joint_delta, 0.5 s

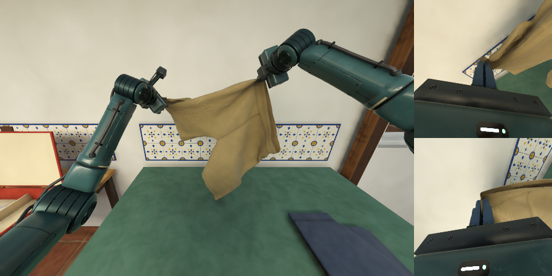R joints 114 29 -80 64 57 -59 -72, 719 -210 1429, 95 2 -30, -27 -37 -89, 3. L joints 75 15 -25 81 17 -74 150, 708 183 1345, 96 -6 -26, -24 -62 -75, 3. Torso joints 454. Base. Head 0 22. Camera 122 0 1420, 93 0 -38, 0 -100 0

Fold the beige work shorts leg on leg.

R500501500502499500501498 L500500500501499500501497 B500500500 E500501
